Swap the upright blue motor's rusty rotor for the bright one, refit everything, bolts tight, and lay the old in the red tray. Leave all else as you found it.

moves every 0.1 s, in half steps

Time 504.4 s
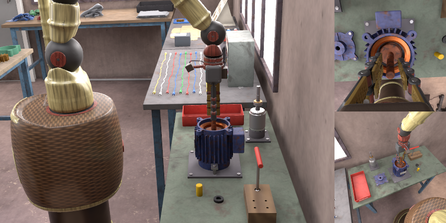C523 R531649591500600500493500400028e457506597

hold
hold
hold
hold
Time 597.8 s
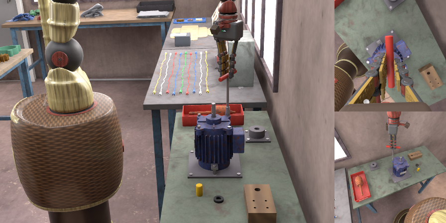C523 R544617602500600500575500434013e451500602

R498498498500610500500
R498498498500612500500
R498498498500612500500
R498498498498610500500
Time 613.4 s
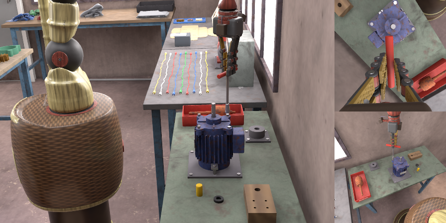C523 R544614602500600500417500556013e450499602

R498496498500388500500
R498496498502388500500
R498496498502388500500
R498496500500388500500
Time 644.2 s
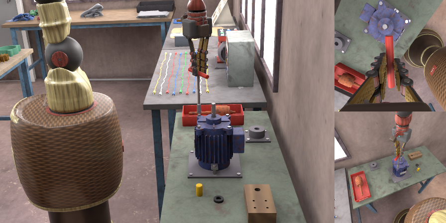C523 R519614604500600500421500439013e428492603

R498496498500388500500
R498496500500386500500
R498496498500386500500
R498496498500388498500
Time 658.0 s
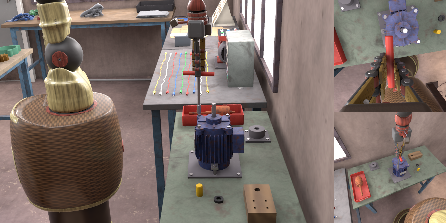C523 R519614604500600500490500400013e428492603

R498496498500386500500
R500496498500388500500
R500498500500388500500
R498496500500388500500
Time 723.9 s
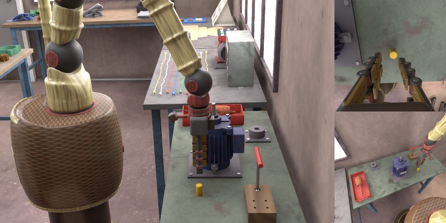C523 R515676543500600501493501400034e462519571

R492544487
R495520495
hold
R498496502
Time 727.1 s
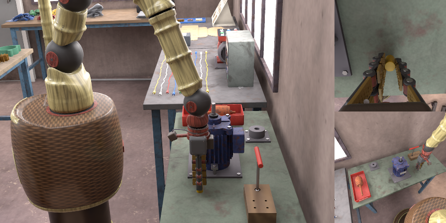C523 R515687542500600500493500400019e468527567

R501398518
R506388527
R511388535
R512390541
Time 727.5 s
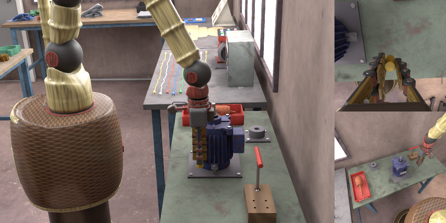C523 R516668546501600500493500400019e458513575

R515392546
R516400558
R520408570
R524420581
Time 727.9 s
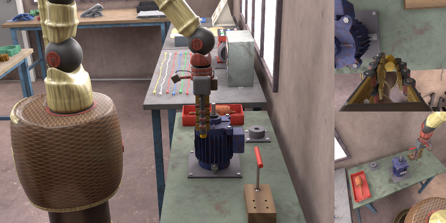C523 R520645559500600499493499400019e449503585

R529428589
R529434593
R529440593
R527454587
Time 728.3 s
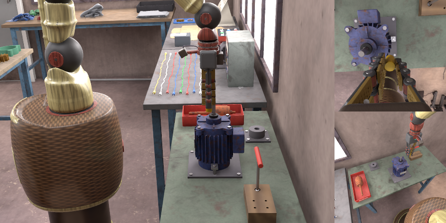C523 R526632575500600499493499400019e444499594

R521474578
R516492558
R512502539
R505502520
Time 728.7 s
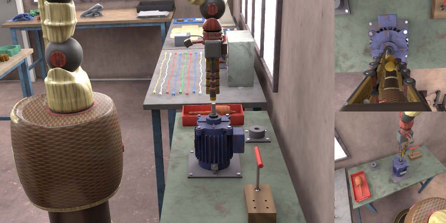C523 R531628590500600500493500400019e445498598

hold
hold
hold
hold
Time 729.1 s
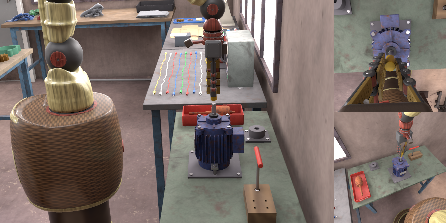C523 R531628591500600500493500400019e445498599

R500498500
R500498498
R500498498
hold
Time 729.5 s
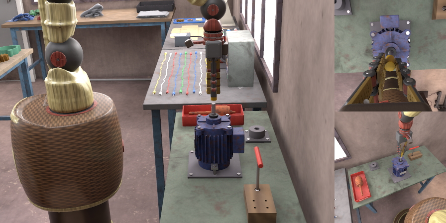C523 R531629591500600500493500400019e446499598

R498498500
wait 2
R496506499
R495516497
R495522497
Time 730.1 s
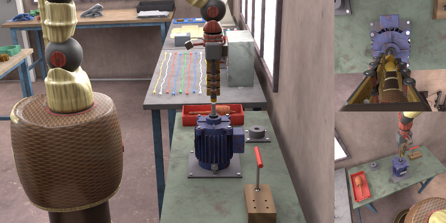C523 R531630591500600500493500400019e447499598

R498522498
R498530498
R496540501
R498536500
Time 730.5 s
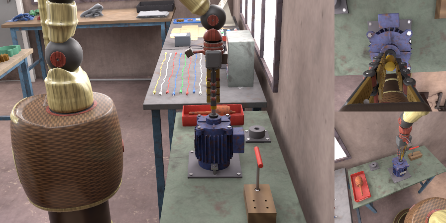C523 R531638590500600500493500400019e450502598

R498522500
hold
R496502501
hold
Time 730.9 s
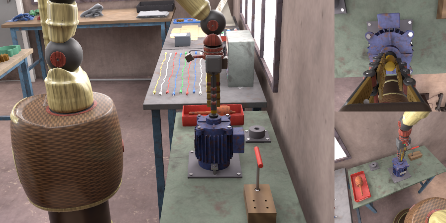C523 R531640590500600500493500400019e452503598

hold
R496502499500500500515
hold
hold
R496502501
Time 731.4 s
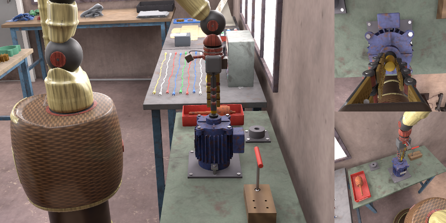C523 R531641590500600500493500400021e452503598

hold
hold
hold
hold
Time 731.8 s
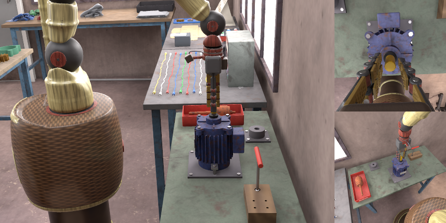C523 R531641590500600500493500400034e452503598

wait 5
R496496499
hold
hold
hold
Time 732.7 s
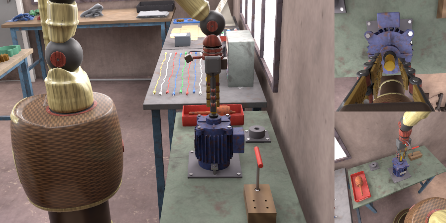C523 R530641590500600500493500400034e452503598

R498474500500500500540
R498450500500500500540
R496424501500500498540
R488412502500500500540
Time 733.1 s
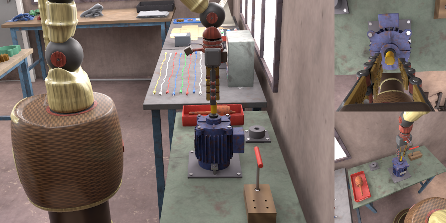C523 R530632590500600500493500400034e447499598

R472410502500500500540
R456420504500500500540
R440430505500500502540
R432438504500500502540
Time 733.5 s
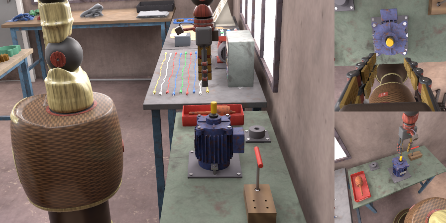C523 R522616591501600500493500400062e432493600

R442452502500500502539
R458468502
R480486501
hold
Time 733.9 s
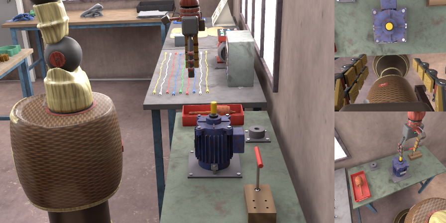C523 R513608592501600500493500400097e421490601

hold
R498496498
hold
hold
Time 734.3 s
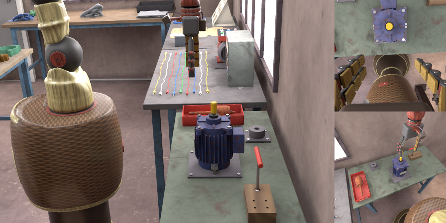C523 R513609592500600500493500400100e421490601

hold
R496496499
hold
hold
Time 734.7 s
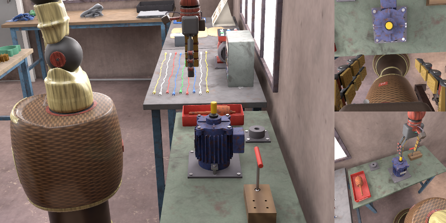C523 R513608592500600500493500400100e421490601

hold
hold
hold
hold
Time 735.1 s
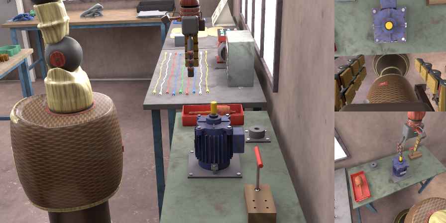C523 R513608592500600500493500400100e421490601

hold
hold
hold
hold
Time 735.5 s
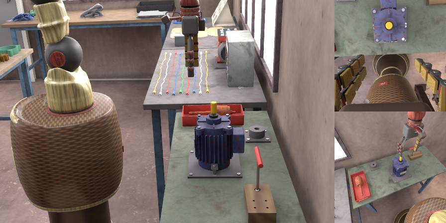C523 R513608592500600500493500400100e421490601

done
